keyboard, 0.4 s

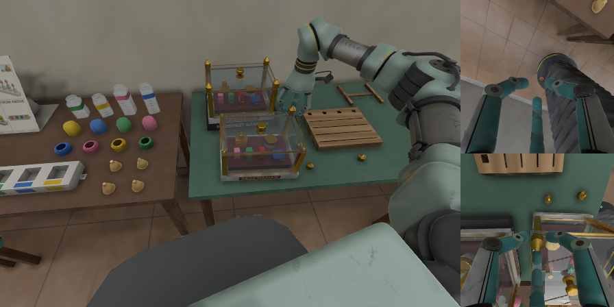R 222 461 566, 0 100 0, -43 0 -90, 33, tips 0 -24 147, 21 12 146, -21 12 147. L -418 364 66, 0 100 0, 46 0 89, 34, tips 0 25 146, 21 -13 147, -22 -13 147. Base. Camera 636, 0 79 62, 100 0 0

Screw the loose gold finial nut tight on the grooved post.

R> a1 q47 x1
